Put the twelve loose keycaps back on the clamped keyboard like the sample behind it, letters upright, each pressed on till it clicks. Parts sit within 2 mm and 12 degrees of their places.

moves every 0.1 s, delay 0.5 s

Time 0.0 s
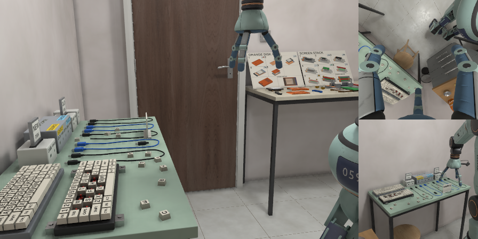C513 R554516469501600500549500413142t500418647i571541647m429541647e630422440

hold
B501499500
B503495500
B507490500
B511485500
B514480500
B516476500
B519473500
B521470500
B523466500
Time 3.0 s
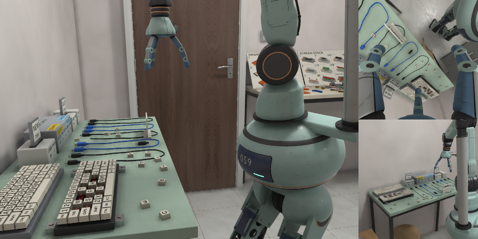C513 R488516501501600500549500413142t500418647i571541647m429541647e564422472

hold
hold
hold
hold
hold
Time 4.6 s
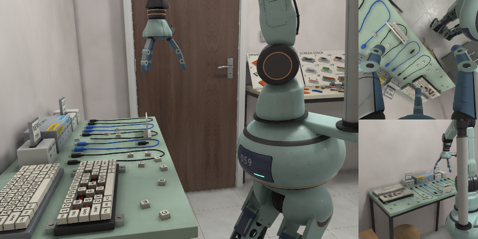C513 R484518502500600500549500413142t500418647i571541647m429541647e560422473

R453537517
R453539517
R454540516
R455540516
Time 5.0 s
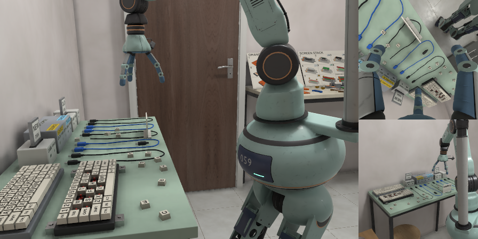C513 R464530510501600499549499413142t500418647i571541647m429541647e540428480

R457541516
R459540515
R464536512
R471530509
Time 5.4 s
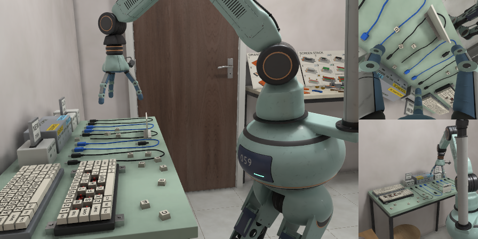C513 R444546517501600499549499413142t500418647i571541647m429541647e518442489

R480521507
R487513504
R494506502
hold
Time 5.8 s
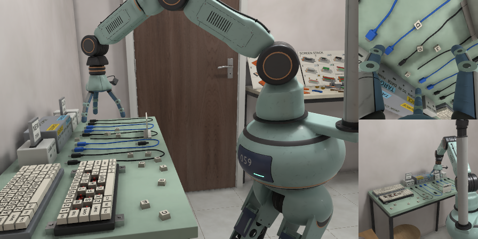C513 R426564525501600499549499413142t500418647i571541647m429541647e501461496

hold
hold
hold
R499503501
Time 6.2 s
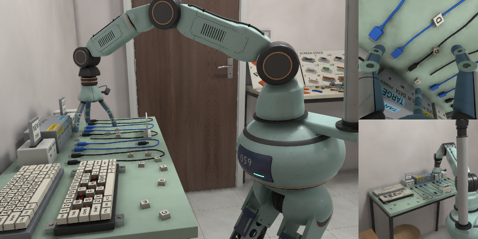C513 R419572527500600499549499413142t500418647i571541647m429541647e494475500

R499507501
R500509501
R500508501
R500506500
R500505500
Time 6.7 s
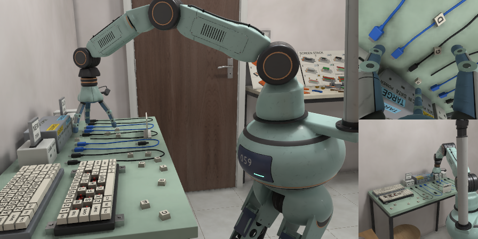C513 R419572527500600500549500413142t500418647i571541647m429541647e494475500

hold
hold
hold
hold
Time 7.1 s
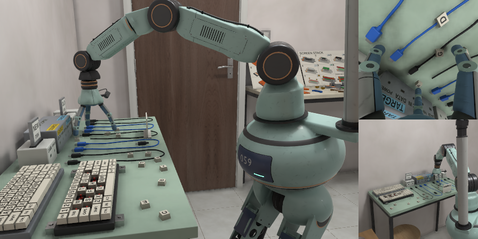C513 R418575528500600500549500413142t500418647i571541647m429541647e493477500

R500501500
hold
R500501500
R501501500
R502502501
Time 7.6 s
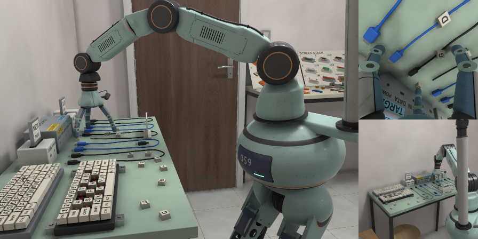C513 R418576528500600500549500413142t500418647i571541647m429541647e493478500

R505501502
R508501502
R509501503
R510501503
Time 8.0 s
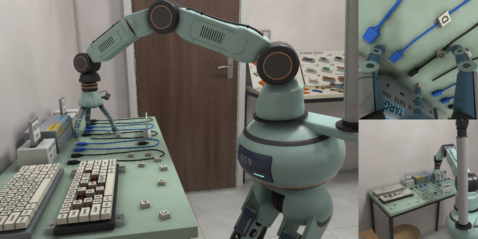C513 R418577528500600500549500413142t500418647i571541647m429541647e492478500

R509501503
R506501502m502499501
R503501501
hold
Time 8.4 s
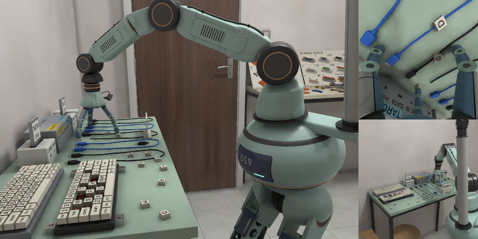C513 R421577528500600499549500413142t500418647i571541647m428541646e493476500

Rm503499501
hold
hold
R500496499t500512500i490494500m512494501
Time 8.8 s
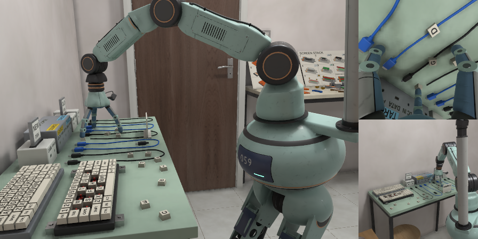C513 R424577529500600499549499413142t500418647i571541647m428541646e495473501

R499492497502499499500
R499491496t500511500i491495500m510494500
R498491496501498500500t500507499i491495499m508495499
R498492497500498500500t500506500i491495500m508495500
R498494497t500505500i491495500m509494500
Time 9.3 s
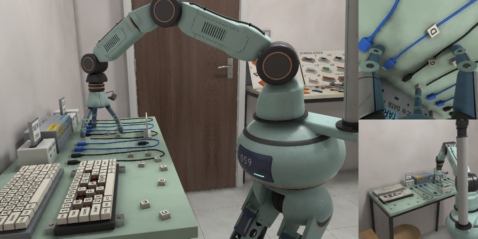C513 R424577529500600499549499413142t500418647i571541647m428541646e495473501

R498496496500498500500t500506500i490494500m510494500
R498497495t500507500i490494500m509494500
R497497493500497500500t500508500i490494500m510495500
R495497492500496500500t500508500i490494498m510494498
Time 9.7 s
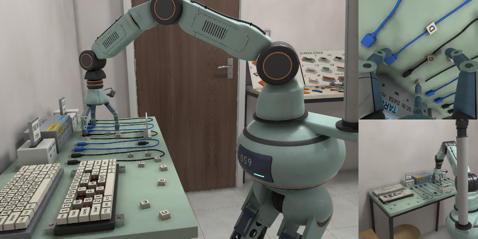C513 R424574528500600501550501414119t500432647i559534647m442534647e496471499

R495497491500496500500t500508500i490494494m510494494
R495498491500496500500t500508500i490494490m510494490
R495498491500496500500t500508500i489494488m511494488
R495498491500496500500t500512493i490495491m510495491
